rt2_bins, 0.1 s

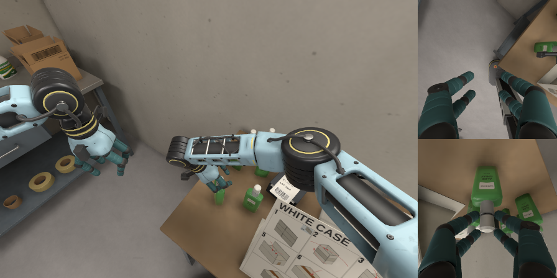R 457 -49 157, 8 -57 -82, 99 14 0, 23, tips 19 -20 131, 19 19 131, -19 19 131, -19 -20 131. L 398 254 333, 0 0 -100, 1 -100 0, 44, tips 19 30 131, 19 -30 131, -19 -30 131, -19 29 131. Base. Head 0 49. Camera 133 2 741, 66 0 -75, 0 -100 0

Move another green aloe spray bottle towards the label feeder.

0 128 128 128 128 128 128 215 128 127 128 128 129 128 128 127 128 128 129 128 128 128 128 128 128 128 155 128 128 128 128 128 128 128 128 128 128 128 128 128 128 128 128 128
